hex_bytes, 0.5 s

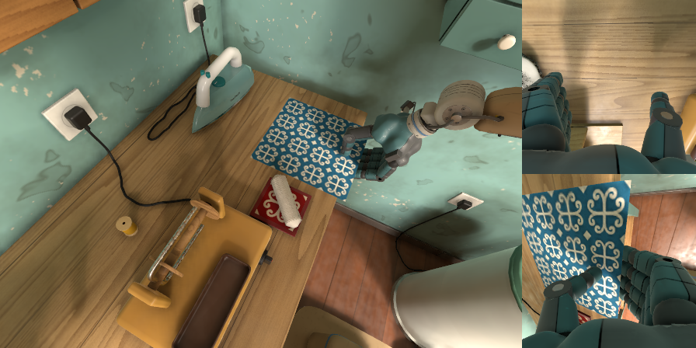R 304 547 396, -37 91 17, 82 41 -41, 27, tips 0 -27 178, 43 26 183, 14 26 183, -14 26 183, -43 26 183. L -336 481 -185, -1 100 1, 45 0 89, 156, tips 0 97 180, 43 -93 183, 14 -93 183, -14 -93 183, -43 -93 183. Camera 558, 6 86 51, 100 -7 0

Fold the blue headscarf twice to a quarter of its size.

7FE7CA7D473E7FA801F8B8008F27A78007987E18007987E18007987E18007987E18007FF800800800800000800800800800800800800800800800800800800800800
